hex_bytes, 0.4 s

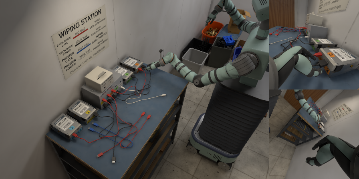R 608 900 1634, -9 98 15, -84 0 -54, 19, tips 12 17 104, 12 61 105, 6 36 62. L 88 1089 1307, -69 57 45, 54 -1 84, 21, tips 12 -16 104, 12 -62 105, 6 -36 61. Base. Camera 1132, 0 71 70, 100 0 0

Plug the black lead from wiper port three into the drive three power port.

7FC800803800800800C478008008008008008008008008007F67FD7FC8067FD820BE48067EF801800800800800800800800800800
